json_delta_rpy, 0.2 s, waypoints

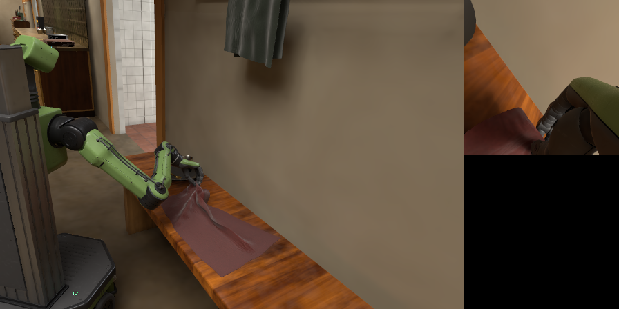R 430 -499 77, -18 -40 -90, 72 -68 16, 0, tips 16 42 122, 20 58 126, 4 54 124, -12 50 122. Camera -913 -886 796, 92 15 -37, 19 -98 7

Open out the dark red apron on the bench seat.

{"arm": {"position": {"x": 28.4, "y": -13.6, "z": 13.4}, "rotation": {"roll": 0.5, "pitch": -3.4, "yaw": -0.5}, "thumb": {"thumb_x": 1.6, "thumb_y": 18.4, "thumb_z": -8.2}, "index": {"index_x": -0.4, "index_y": -16.2, "index_z": -6.4}, "middle": {"middle_x": 0.5, "middle_y": -5.8, "middle_z": -2.9}, "ring": {"ring_x": 0.0, "ring_y": 0.9, "ring_z": 0.0}}}
